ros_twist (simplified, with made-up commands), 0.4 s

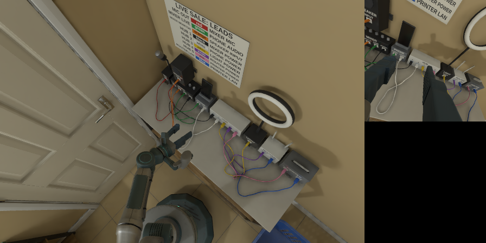R 505 56 1106, 84 -30 -45, -24 -95 18, 60. Base. Camera 273 -177 2046, 27 28 -92, 45 -88 -14

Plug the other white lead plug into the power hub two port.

twist: {linear: {x: -0.102, y: 0.041, z: 0.059}, angular: {x: 0.23, y: 0.15, z: 0.29}}
gripper: {position: 0.060}
cmd_vel: {linear: {x: 0.000, y: 0.000}, angular: {z: 0.000}}
